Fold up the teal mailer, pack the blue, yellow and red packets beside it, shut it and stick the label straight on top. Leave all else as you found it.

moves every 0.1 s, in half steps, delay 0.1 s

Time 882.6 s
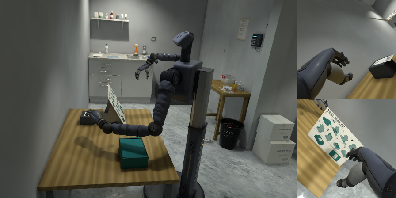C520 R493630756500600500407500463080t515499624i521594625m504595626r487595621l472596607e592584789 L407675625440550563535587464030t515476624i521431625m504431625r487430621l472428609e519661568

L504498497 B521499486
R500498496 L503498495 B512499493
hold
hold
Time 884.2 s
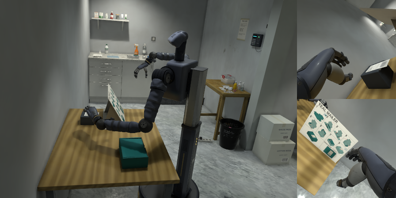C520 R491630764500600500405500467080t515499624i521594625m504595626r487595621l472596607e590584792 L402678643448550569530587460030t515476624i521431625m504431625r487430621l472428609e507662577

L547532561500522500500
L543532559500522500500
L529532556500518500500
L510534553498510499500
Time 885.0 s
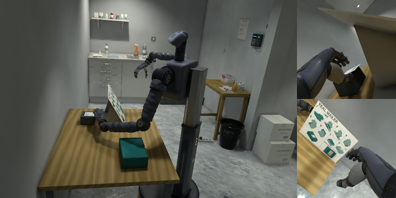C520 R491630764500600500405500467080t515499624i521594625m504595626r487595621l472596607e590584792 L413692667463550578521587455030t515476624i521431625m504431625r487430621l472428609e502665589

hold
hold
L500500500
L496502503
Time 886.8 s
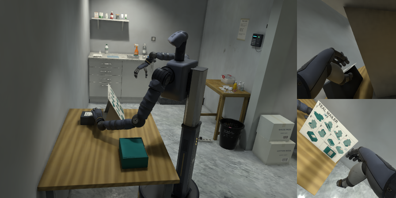C520 R491630764500600500405500467080t515499624i521594625m504595626r487595621l472596607e590584792 L407696679463550579521587455029t515475624i521431625m504431625r487431622l472429609e494665601

Lt500496500i500504500m500505500r500505500l500505500
Lt500496500i500504500m500505500r500505500l500506500
Lt500496500i500504500m500505500r500505500l500506500
Lt500496500i500504500m500505500r500505500l500506500
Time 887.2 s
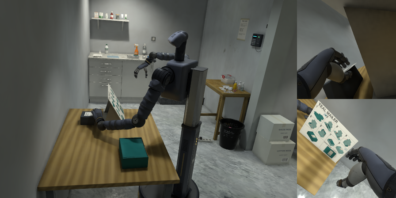C520 R491630764500600500405500467080t515499624i521594625m504595626r487595621l472596607e590584792 L407696679463550579521587455017t515469624i521437625m504438625r487438622l472436609e494665600

Lt500496500i500504500m500505500r500505500l500506500
Lt500496500i500505500m500505500r500505500l500506500
Lt500496500i500505500m500505500r500505500l500506500
Lt500495500i500505500m500505500r500505500
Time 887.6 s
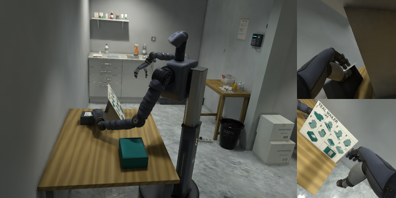C520 R491630764500600500405500467080t515499624i521594625m504595626r487595621l472596607e590584792 L407696679463550578521587455006t515464624i521442625m504444625r487444622l472444610e494665600

Lt500495500i500505500m500504500
Lt500499500m500501500r500501500
Lt500496498i500501499m500502498r501502499l501502500
Lt501491496i500502498m500503497r501503499
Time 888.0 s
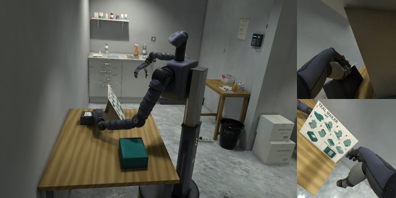C520 R491630764500600500405500467080t515499624i521594625m504595626r487595621l472596607e590584792 L407695679463550579521587455000t515462625i521447626m504447626r487447622l472448610e494665600

Lt501488496i500503498m500504498
Lt501490496
Lt501491497i499505498
Lm501505498r500503499
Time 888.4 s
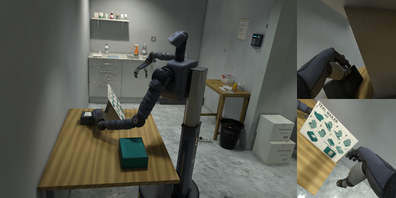C520 R491630764500600500405500467080t515499624i521594625m504595626r487595621l472596607e590584792 L407695679463550579521587455000t515460624i521446625m504447626r488448622l473449610e494665600

hold
L500498500
L500488500e506502497
L500472500m500504498r501503499e508502489
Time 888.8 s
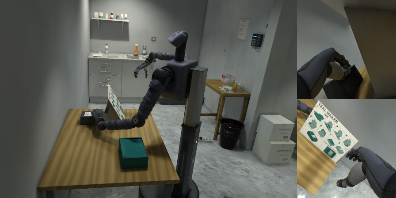C520 R491630764500600500405500467080t515499624i521594625m504595626r487595621l472596607e590584792 L407695679463550579521587455000t515460624i520447625m505447626r487448622l473449610e494665600

L498456499e505498478
L495442497e500494470
L488430496e492488468
L479422498
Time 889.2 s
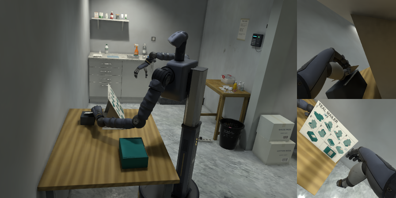C520 R491630764500600500405500467080t515499624i521594625m504595626r487595621l472596607e590584792 L407687679463550578521587455000t515459623i520447625m504449625r488451621l473449610e495665596

L468418496
L466422496
L477450497
hold
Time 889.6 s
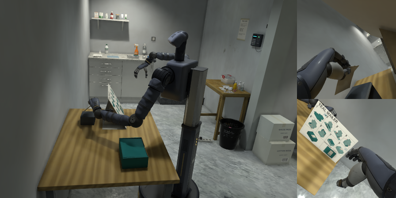C520 R491630764500600500405500467080t515499624i521594625m504595626r487595621l472596607e590584792 L401670678463550578521587455000t515459623i520447625m504449625r488451621l473449610e489660590

L500500500
hold
hold
B500500505
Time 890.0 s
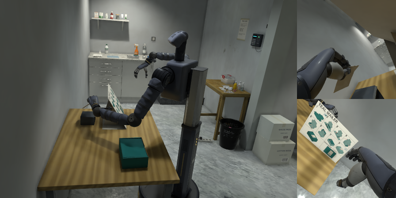C520 R491630764500600500405500467080t515499624i521594625m504595626r487595621l472596607e590584792 L400668678463550578521587455000t515459623i520447625m504449625r488451621l473449610e488659590

B500500515
B500500526
R497500496 L499500497 B501500537
B501500546
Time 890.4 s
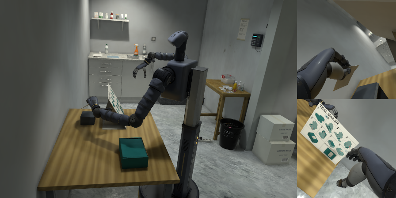C520 R487630761500600500407500464080t515499624i521594625m504595626r487595621l472596607e585584793 L399668672460550577523587456000t515459623i520447625m504449625r488451621l473449610e490660587

L499500497 B500500555
L500500496 B500500563
R501498498 B501500568
B501500573
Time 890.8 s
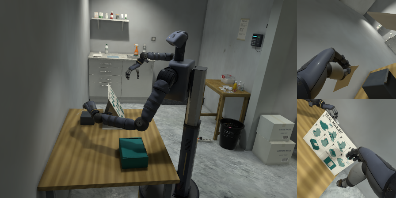C520 R471630747500600500414500450080t515499624i521594625m504595626r487595621l472596607e563584794 L398668644449550570530587460000t515459623i520447625m504449625r488451621l473449610e502659575

R498500499 B501500578
L498502499500498500500 B501500581
L501500498 B501500582
R501498498 B501500582
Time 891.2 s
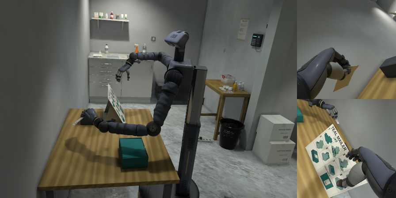C520 R452630722500600500427500431080t515499624i521594625m504595626r487595621l472596607e531584788 L404668605434550556538587468000t515459623i520447625m504449625r488451621l473449610e521659561

B501500579
B501500576
B501499572
B501499566
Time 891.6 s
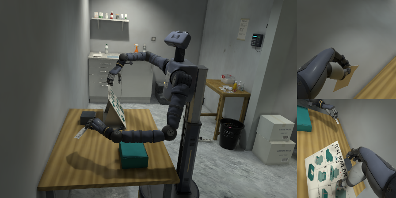C520 R439630692500600500445500416080t515499624i521594625m504595626r487595621l472596607e500584775 L421668568423550539545587478000t515459623i520447625m504449625r488451621l473449610e545660552

R502500501 B501499558
L499500502 B501499550
R501500503 B501499541
B501499532
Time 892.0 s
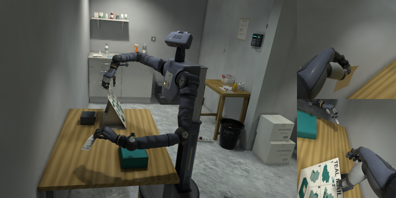C520 R435630668500600500461500408080t515499624i521594625m504595626r487595621l472596607e480584761 L438668542417550525548587486000t515459623i520447625m504449625r488451621l473449610e563660549

R500500504 L499498502t502492498i500504499 B501499521
L498498504 B501499510
L498500504500502500500
L498500504i500506498m500503498l500501500
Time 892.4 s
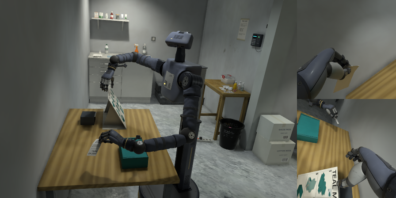C520 R434630659500600500468500405080t515499624i521594625m504595626r487595621l472596607e473584755 L445668534415550519549587489000t515459624i521446625m504449625r488451621l473449610e570660549

hold
hold
hold
R520524472498500499500t500505500i500493501m500496500r500494500l500496502 L526502516508512498500 B500500500
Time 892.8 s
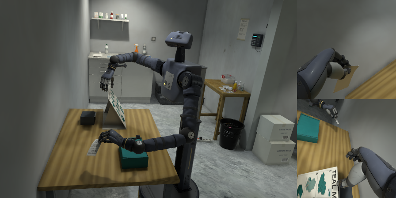C520 R434630659500600500467500405080t515499624i521594625m504595626r487595621l472596607e473584755 L445668534416550520549587489000t516459624i521446625m504449625r488451621l473450610e569660549

R539548444 L551504532518522496500
R549560429496498498500i500494500m500496500r500494500 L563508536522526496500
R548558426496498500500t500504500i500496500m500495500r500494500l500495501 L563506536522528498500
R548558428496498500500t500505500i500496500m500495500r500494500l500493501 L560506536522528498500
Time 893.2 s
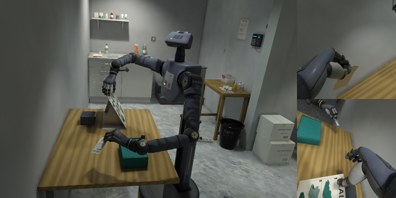C520 R440638650501600499468499405071t515504624i521587626m504591626r487590621l472592608e468586750 L454669540420549535549587492000t516459624i521446625m504449624r488451621l473450610e575659547

R547558432i500495500m500495500r500495500e464516449 L558506540521528495500
R547558432496500498500t500504500i500495500m500495500r500495500l500495500e465518443 L560506541521528495500e528496499
R547558430494500499500t500504500i500495500m500495500r500495500l500495500 L561506539522528496500
R548560431t500504500i500495500m500495500r500495500 L559508538522528496500
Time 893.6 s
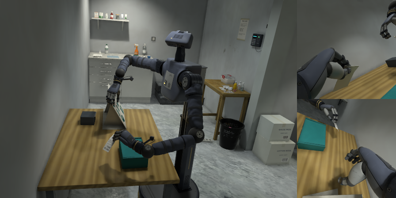C520 R450650634502600496469497405060t515508624i521582625m504585626r488583621l472584609e461589738 L467670549431544557550586495000t516459624i521446625m504449624r488451621l473450610e582657546

R548556431496498498500t500504500i500495500m500495500r500495500l500495500 L559506538522528496500
R546558431496498498500t500504500i500495500m500494500r500495500l500495500 L559508538521528495500
R546558431496500500500t500504500i500495500m500494500r500495500l500495500 L558508540520528497500
R547558432496500500500t500504500i500495500m500494500r500495500l500495500e490558429 L558508540522528496500
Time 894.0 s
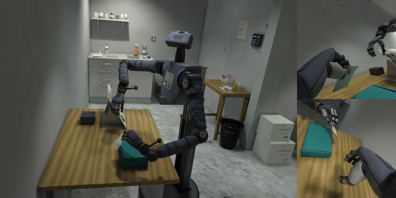C520 R460663619503600494470495405049t515513624i521576626m504579626r488577621l472578609e455599724 L480671558445535576552585498000t516459624i521446625m504449624r488451621l473450610e587657546

R546558431496500500500t500505500i500494500m500494500r500495500l500495500e496556427 L554508538520526497500t501492497m500502500
R546558431496498500500t500505500i500494500m500494500r500495500l500495500 L535504523513518498500
R544554435496498500500t500505500i500494500m500494500r500496500l500495500
R528534460t500505500i500494500m500494500r500495500l500495500
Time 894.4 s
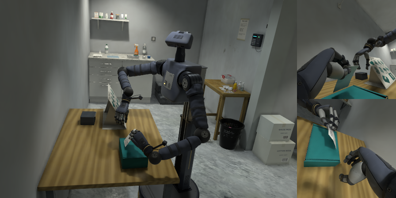C520 R470675604504600491470492405037t515518624i521569626m504571626r488571621l472572609e454612708 L491672566460525588554584500000t516459624i521446625m504449625r488451621l473450610e590656547

R509512487t500505500i500494500m500494500r500496500l500495500
R500500500t500505500i500494500m500494500r500496500l501494500
Rt499505500i500494500m500494500r500495500l501494500
Rt499505500i500494500m500494500l500494500
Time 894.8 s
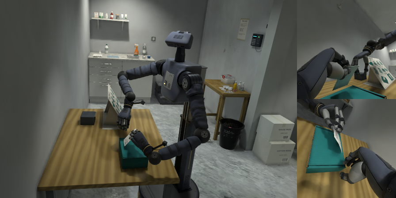C520 R474680599504599490470491405024t516524625i521562626m504564626r488565621l472565609e455617703 L491672566461525589554584500000t516459624i521447625m504449625r488451621l473450610e590656547

Rt500505500i500494500m500494500r500495500l500495500
Rt500506500i500494500m500494500r500495500l500495500 L500500500
Rt500506500i500494500m500494500r500495500l500494500
Rt500506500m500494500r500495500l500495500
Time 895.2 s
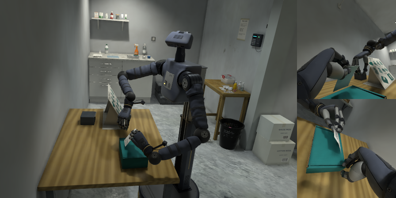C520 R474680599504599490470491405011t515530625i521555626m504557626r488560621l472559609e455617703 L491672566461525589554584500000t516459624i521447625m504449625r488451621l473450610e590656547

R501500498t500506500m500496499r500495500l500496500 L499502502
R502502476t500506500r500495500 L499514502497496501500
R502506449t500506500r500496500 L499526502496492500500
R504508434501502498500t500506500 L502530501497494496500
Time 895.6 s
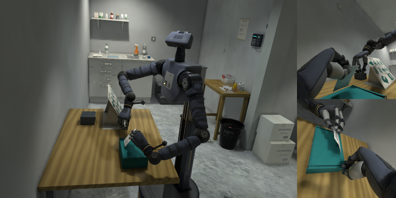C520 R474680597504599490470491405000t515537625i521551626m504551625r488553622l472553609e455618701 L491673566460525588554584500000t516459624i521447625m504449625r488451621l473450610e590657547

R505508430t501509497i500495498m500497499e505504430 L504526500501498494500
R504508432t502520491i499488495m500494498 L510522503502500488500
R505508435t503524489i499486494m500494497 L513520505503500481500
R505506435t503521491i498488495 L516520504505500478500
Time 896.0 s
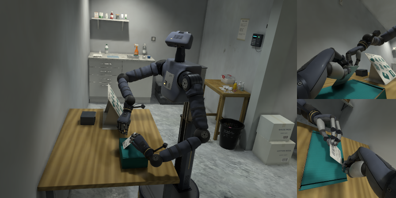C520 R475682583504599490469492405000t515542624i521551626m504549625r488551622l472553609e457619687 L492679567459527587558582502000t516459624i521447625m504449625r488451621l473450610e591657548

R504508437t502510496i499493497m500498499 L516520504506500476500t500492497i500506498m500503498r499500500
R507520449t500500499i499498499m500501500 L514520503505500473500
R509532466t500499499i501498499 L512522502505500473500e519488494
R508526486 L508514502502500483500t499491497m500503499r500501500
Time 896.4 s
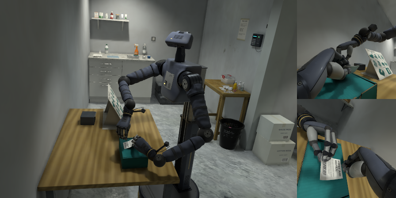C520 R476684570505599490469492405000t515543623i522551626m504549625r488551622l472553609e460621674 L496684567464531588571570505000t516459624i521447625m504449625r487451621l473450610e595655546

R504510497
hold
Lr501502499
R500502500
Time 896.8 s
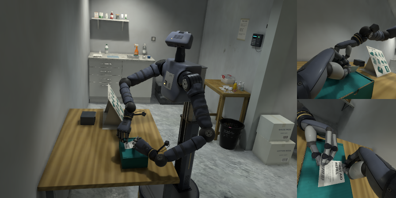C520 R477688568504599490469492405000t514541623i522551625m504550624r488551622l472553609e462623672 L497685568467533589577564505000t515459624i522447625m504449625r487451622l473450610e597654546

R504514500i499498499
R508526502e506514501
R512526504t501502500e506514501
R510520503e506512501
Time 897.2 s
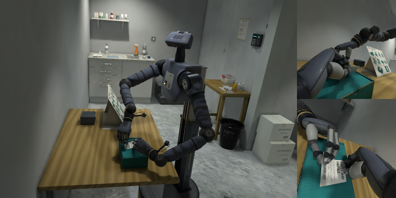C520 R478691568504599490469492405000t514541623i522551625m504550624r488551622l472553609e463625672 L497685568467533588576564505000t515459624i522447625m504449625r488451621l473450610e597654546

R506518501e506512501
R504518502e506510501
R504522502500500500500t502516494i499490497m500496499e506512501
R502528501t505530485i498481492m501492497e507514499
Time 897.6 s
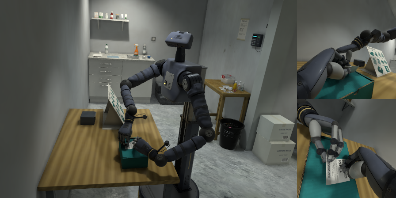C520 R479693569504599489469491405000t514542623i521551625m504550624r488551622l472553609e464627672 L497685568467533588576564505000t515459624i522447625m504449625r488451621l473450610e597654546

Rt507539476i497476487m501490495e506514501 L498502499501500498500
R500528504t507537477 L498500499
L498500499
Rt507534478
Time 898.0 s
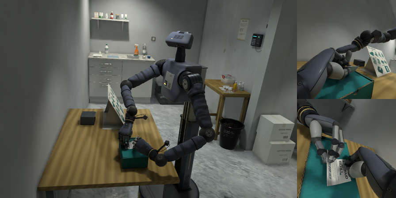C520 R479693568504599488470490405000t514547622i521550625m504547623r488551622l472553609e464628672 L497685568467533588577564505000t515459624i522447625m504449625r488451621l473450610e597654546

Lt500493497i499504498m501502499
Lt500497499i500502499m500501499r500501500
Lt500501500i500499500m500499500r500499500l500499500
Lt500502500i500498500m499498500r500498500l500498500
